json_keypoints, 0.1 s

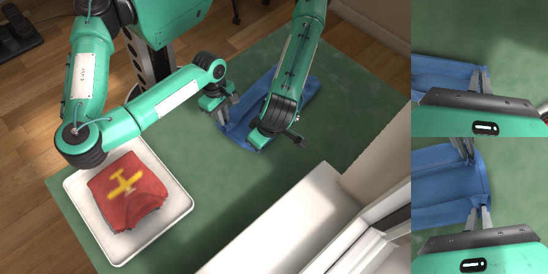R 468 -132 18, 27 2 -96, 5 -100 -1, 12. L 599 -122 17, -17 -1 -99, 5 -100 0, 5. Base. Camera 834 -524 846, -38 32 -87, 69 72 -3
{"right": {"points": [435.6, -134.0, 133.6, 467.0, -115.6, 18.1, 468.6, -147.5, 17.9]}, "left": {"points": [619.6, -120.4, 135.7, 599.9, -134.6, 17.5, 598.6, -109.2, 17.4]}, "base": [0.0, 0.0, 0.000]}

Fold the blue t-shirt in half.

{"right": {"points": [436.6, -130.6, 130.9, 467.4, -115.8, 15.1, 468.7, -141.7, 15.1]}, "left": {"points": [619.8, -120.2, 132.6, 600.0, -134.5, 14.3, 598.7, -107.7, 14.4]}}
